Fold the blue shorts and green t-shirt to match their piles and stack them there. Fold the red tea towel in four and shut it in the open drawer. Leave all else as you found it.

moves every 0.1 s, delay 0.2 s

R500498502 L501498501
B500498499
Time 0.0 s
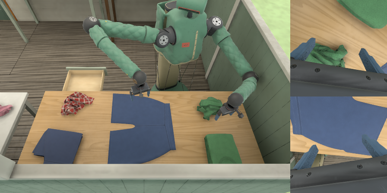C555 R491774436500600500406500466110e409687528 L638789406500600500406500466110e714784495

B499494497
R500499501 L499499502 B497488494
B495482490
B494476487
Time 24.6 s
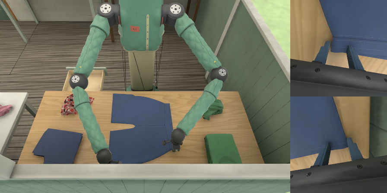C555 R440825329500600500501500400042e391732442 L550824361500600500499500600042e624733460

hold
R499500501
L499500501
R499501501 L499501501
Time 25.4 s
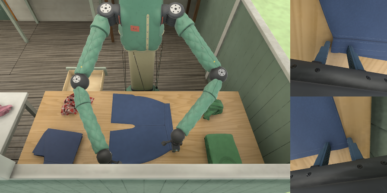C555 R440825329500600500501500400042e393732442 L550825362500600500499500600042e623734460

R499504501
hold
hold
R499503502499500500493 L499502502499500500494
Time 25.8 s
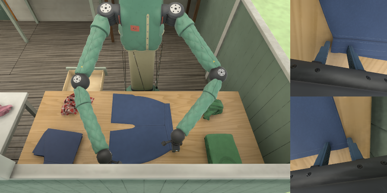C555 R440825329500600500501500400042e394733442 L550825361500600501499499600042e622734460

R499501503499500500490 L499501502499500500488
R499501503499499500490 L499501503
R499501503499499500490 L499501503499500500486
R499501504 L500501503
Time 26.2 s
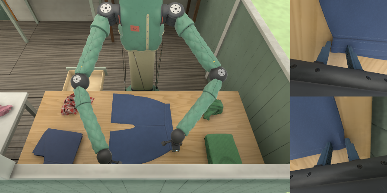C555 R440825329499600500501500400030e393733442 L550825362500600501499499600031e623734460

R499501504500500499495 L500501503499500500493
L500501504
R498502503500500500493 L500501503500500500494
R498501504 L500501503
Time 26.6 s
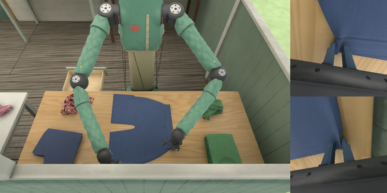C555 R441825330500600500501500400018e391733443 L550824362500600500499500600017e624734461

R498502504500500500495 L500502503499500500495
R499502504 L500501504
R499502504500500500495
L500502503
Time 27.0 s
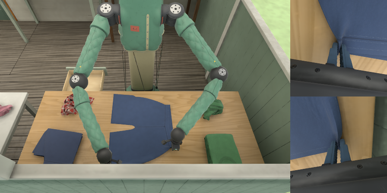C555 R440825331500600500501500400009e390733443 L550824363499600499499501600008e625734461

R499502504 L500501504
hold
hold
hold
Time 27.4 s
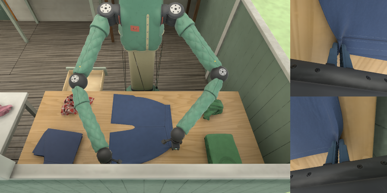C555 R440825331500600500501500400005e389733443 L550824364499600499499501600008e625734462

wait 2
R499493503499501500500 L500496502
R498484504498501500500 L500490503499500499500
R498471506496500500500e491489499 L499483505497500499500
R498462510496500500500e485485501 L499477507495500500500
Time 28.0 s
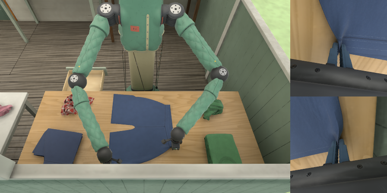C555 R440822332500600499501499400005e386732444 L550823364500600499499501600007e626733462

R498461514496500500500e483488504 L500476510495499500495
R499463517496500500500e482490506 L500477511495500500500
R500467521496500500500e481490507 L500480512496500500500
R499469525496500500500e478489509 L499482514496500500500
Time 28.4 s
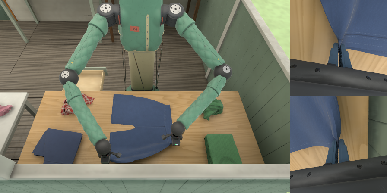C555 R440807337500600492501492400005e373724447 L550814367500600492499508600005e632730465

R499472528496500500500 L499484517496500500500
R499473531496500500500 L499484518496500500500
R499475532497500500500 L500485519497500500500
R498477534497500499500 L500486520497500500500e507496505
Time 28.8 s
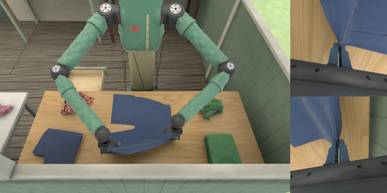C555 R440796348500599486501486401005e359719453 L550808374500599486499514599005e639727469

R499480535497500499500 L500488521496500500500e507496505
R499482535497500500500 L499489521496500500500
R499484536497500500500 L499491522497500500500
R499485537497500500500e483495513 L500492522497500500500
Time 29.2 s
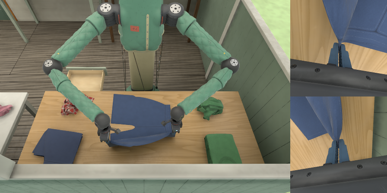C555 R439787362500598481501481402005e348716460 L549803382500598480499520598005e644724474

R499487538497500500500 L500492522497500500500
R499488538497500500500 L500493522497500500500
R499491539497500500500 L499494523497500500500
R499492538497500500500 L499495523497500500500
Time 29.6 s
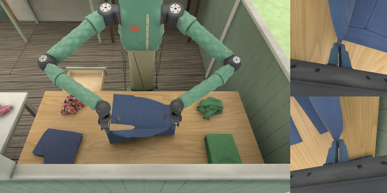C555 R439782378500597476501476403005e338713468 L549800391500597476499524597005e649724479

R499495538497500500500 L499496522497500500500
R499497538497500500500e489499512 L500497523497500500500
R499498538498500500500 L500498523497500500500
R499497539498500500500 L499498523497500500500
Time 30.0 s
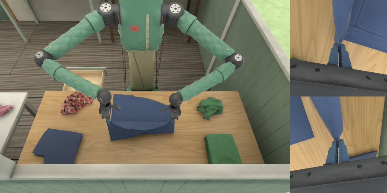C555 R438780394500596471501471404005e331713476 L549798401500596472499528596005e654724484

R500498540497500500500 L500498524497500500500e504500506
R499499539497500500500 L500498523497500500500e505499506
R499501539497500500500 L499499523497500500500
R499502539497500500500 L499501523497500500500
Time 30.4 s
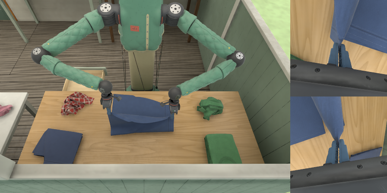C555 R438780410500594467501467406005e324713483 L548798410500594467499533594005e657723489

R499505538497500500500 L500502523497500500500
R499507538497500500500e494504512 L500504523497500500500
R499508537497500501500 L500504522496500500500
R499509538497500501500 L500504522496500500500
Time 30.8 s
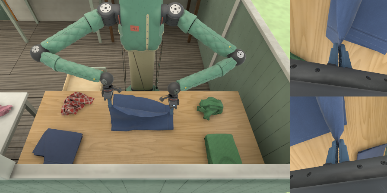C555 R437782426501593463501463407005e320715491 L548799420500593463499537593005e660725493

R500512538497500500500 L500506522497500500500
R500513537496500500500 L499507522497500500500
R499515535497500500500 L499508521496500500500
R499517534497500500500 L500509520496500500500
